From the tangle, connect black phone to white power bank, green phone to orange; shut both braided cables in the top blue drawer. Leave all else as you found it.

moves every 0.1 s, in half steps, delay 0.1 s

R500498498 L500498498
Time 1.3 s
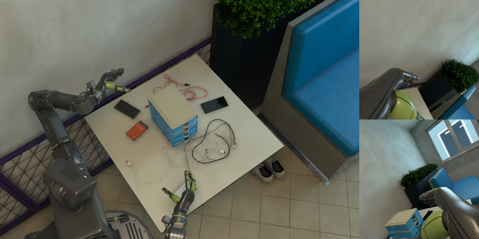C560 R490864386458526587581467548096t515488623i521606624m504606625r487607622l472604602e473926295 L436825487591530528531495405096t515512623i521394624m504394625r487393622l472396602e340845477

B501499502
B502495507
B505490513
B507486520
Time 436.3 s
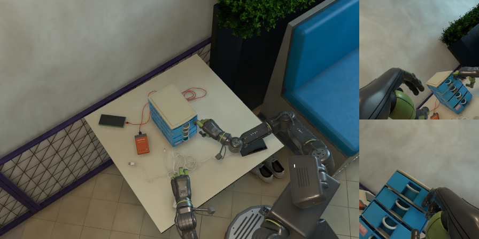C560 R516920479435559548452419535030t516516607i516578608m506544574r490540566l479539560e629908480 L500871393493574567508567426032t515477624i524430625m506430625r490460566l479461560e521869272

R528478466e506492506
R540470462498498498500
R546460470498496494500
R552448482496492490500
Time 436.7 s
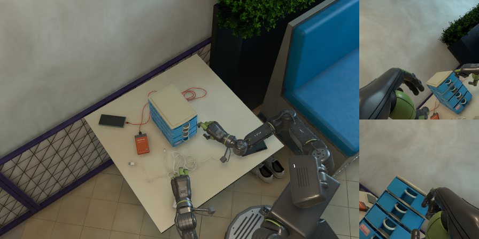C560 R521916473435559547452420535030t516516607i516578608m506544574r490540566l479539560e631907481 L500871393493574567508567426032t515477624i524430625m506430625r490460566l479461560e521869272

R558440490492490488500
R564434492490490488500e552442526
R564434492492490486500e556436526
R564434494492488486500e558438518
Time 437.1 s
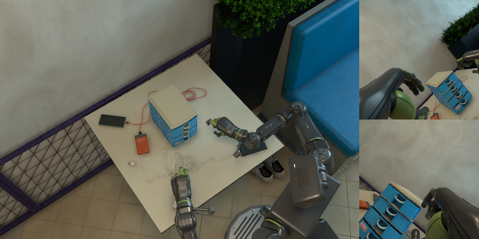C560 R534903470438568539442427536030t516516607i516578608m506544574r490540566l479539560e640898486 L500871393493574567508567426032t515477624i524430625m506430625r490460566l479461560e521869272

R558442494492488486500e554442512
R538462496
hold
hold
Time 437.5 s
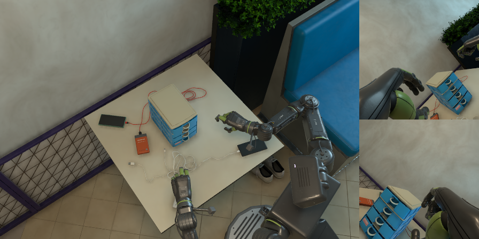C560 R544893468441574532435433535030t516516607i516578608m506544574r490540566l479539560e651887489 L500871393493574567508567426032t515477624i524430625m506430625r490460566l479461560e521869272

hold
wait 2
R502498502498500500500
hold
R502498502500500500500
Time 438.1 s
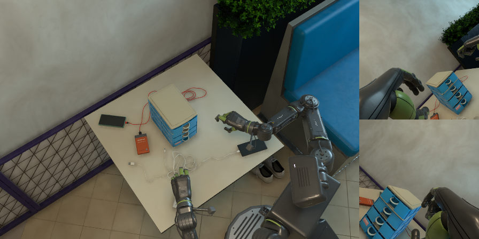C560 R544893469441574532435433535030t516516607i516578608m506544574r490540566l479539560e651886489 L500871393493574567508567426032t515477624i524430625m506430625r490460566l479461560e521869272

hold
hold
R476526502504506508500
R450554506510514514500
R436570508512516518500
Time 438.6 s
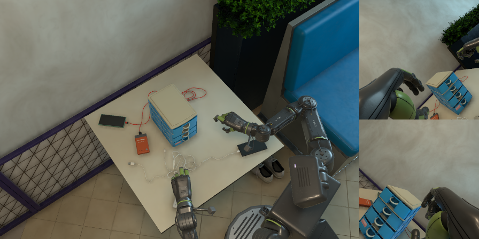C560 R540897469440572535438430536030t516516607i516578608m506544574r490540566l479539560e649888488 L501871393493574567508567426032t515477624i524430625m506430625r490460566l479461560e521869272

R436568508512516518500
R438566506512516518500e436562470
R442564508512516518500e438554466
R448556512510512514500
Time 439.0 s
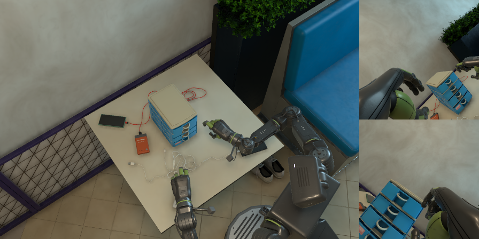C560 R526911472436560549452420535030t516516607i516578608m506544574r490540566l479539560e635903483 L500871393493574567508567426032t515477624i524430625m506430625r490460566l479461560e521869272

R456546518506510510500
R468530524504506506500
R478518528
R486508528500500502500
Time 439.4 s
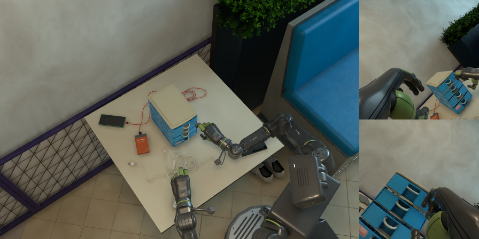C560 R517920476436553555459415534030t516516607i516578608m506544574r490540566l479539560e627911477 L500871393493574567508567426032t515477624i524430625m506430625r490460566l479461560e521869272

R490502524
R490500518
R492498516e494490504
R496496512
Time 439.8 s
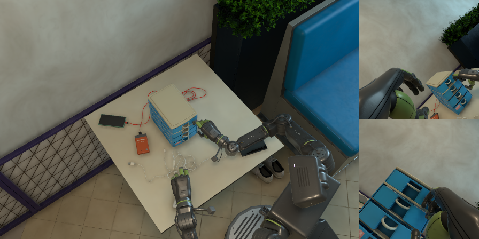C560 R514921481435553555460415534030t516516607i516578608m506544574r490540566l479539560e626911477 L500871393493574567508567426032t515477624i524430625m506430625r490460566l479461560e521869272

R502494504
R516488484
R530478464
R540466460498496496500
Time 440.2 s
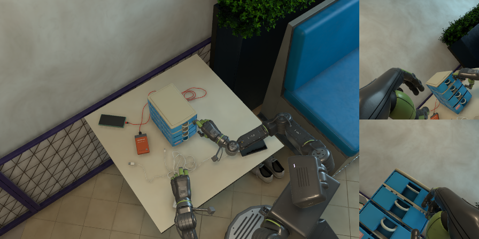C560 R514920480435553555460415534030t516516607i516578608m506544574r490540566l479539560e626910478 L500871393493574567508567426032t515477624i524430625m506430625r490460566l479461560e521869272

R546454470496494494500
R554438486494490490500e542456530
R560430496492486486500e554438536
R562424502490486484500e562432536
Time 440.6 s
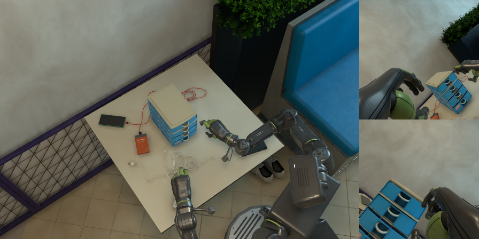C560 R524911474436557551454418535030t516516607i516578608m506544574r490540566l479539560e632906482 L500871393493574567508567426032t515477624i524430625m506430625r490460566l479461560e521869272

R562422502488486484500e564430530
R562422502490484484500e566428522
R562422502490484484500e570430516
R562424504490486484500e572432510
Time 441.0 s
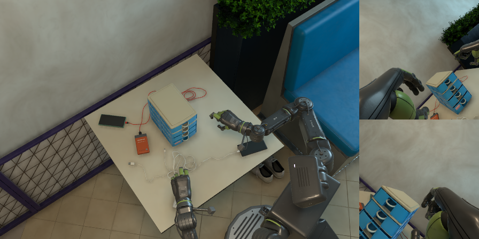C560 R538894474439570538440428535030t516516607i516578608m506544574r490540566l479539560e646891488 L500871393493574567508567426032t515477624i524430625m506430625r490460566l479461560e521869272

R558428504490486486500
R536454500492490492500
R514484500496496496500
hold
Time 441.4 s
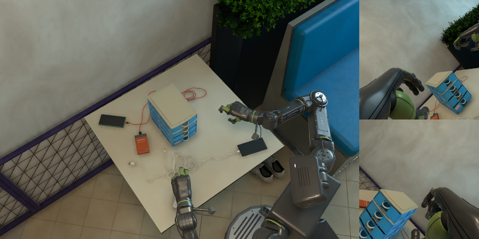C560 R548882474442576528432435534030t516516607i516578608m506544574r490540566l479539560e658879489 L501871393493574567508567426032t515477624i524430625m506430625r490460566l479461560e521868272

hold
hold
hold
hold
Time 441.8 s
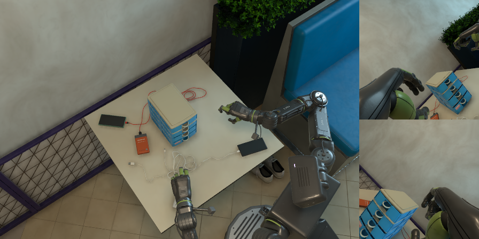C560 R548882474442577528431436534030t516516607i516578608m506544574r490540566l479539560e659879489 L500871393493574567508567426032t515477624i524430625m506430625r490460566l479461560e521868272

hold
hold
hold
hold
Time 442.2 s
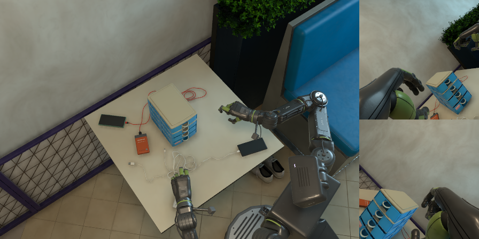C560 R548882474442577528431436534030t516516607i516578608m506544574r490540566l479539560e658879489 L500871393493574567508567426032t515477624i524430625m506430625r490460566l479461560e521868272

hold
hold
hold
hold
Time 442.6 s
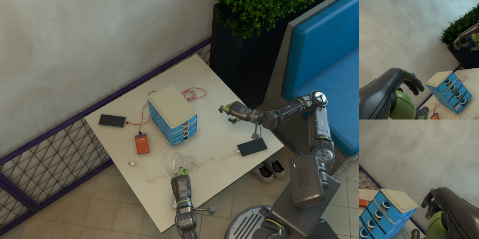C560 R548882474442577528431436534030t516516607i516578608m506544574r490540566l479539560e658879489 L500871393493574567508567426032t515477624i524430625m506430625r490460566l479461560e521868272

done
